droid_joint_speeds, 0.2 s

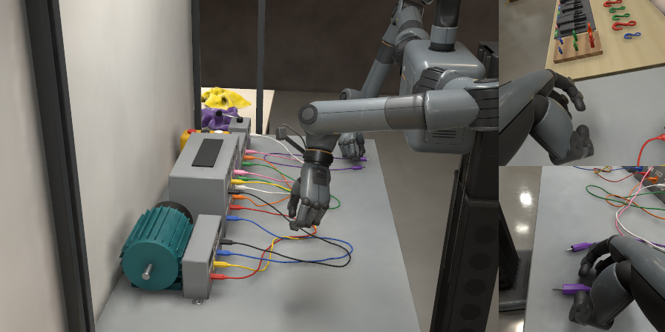R joints 46 112 -118 112 -20 41 67, 204 -379 6, -37 11 -92, 47 88 -8, 10, tips 18 28 108, 26 65 109, 6 44 75, -13 40 67. L joints 106 121 -116 123 -115 82 -41, 410 470 203, 37 -5 -93, 29 -94 17, 10, tips 17 -28 108, 26 -65 109, 6 -44 75, -13 -41 67. Torso joints 728. Base. Camera 388 1640 847, 9 -91 -40, -99 -11 1

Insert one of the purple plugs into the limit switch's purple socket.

[-0.04, -0.11, -0.03, -0.06, 0.11, -0.06, -0.12, 0.89, 0.000, 0.000, 0.000, 0.000, 0.000, 0.000, 0.000, 0.000, 0.000, 0.000, 0.000, 0.000, 0.00, 0.00, 0.00, 0.00, 0.00, 0.00, 0.00, 0.89, 0.000, 0.000, 0.000, 0.000, 0.000, 0.000, 0.000, 0.000, 0.000, 0.000, 0.000, 0.000, 0.000, 0.000, 0.000, 0.00]
